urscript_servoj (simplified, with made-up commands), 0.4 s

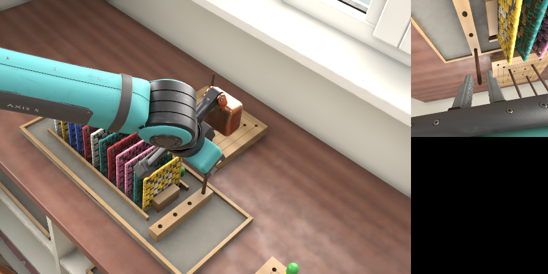R joints 48 -8 114 24 52 -50, 510 -391 927, 49 -8 -87, 16 99 0, 24. Camera -34 -667 1593, 64 33 -70, 55 -83 11
servoj([0.8340, -0.1359, 1.9955, 0.4105, 0.9039, -0.8718])
rq_move(198)

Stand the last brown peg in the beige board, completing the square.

servoj([0.8254, -0.1198, 2.0052, 0.4160, 0.8766, -0.8757])
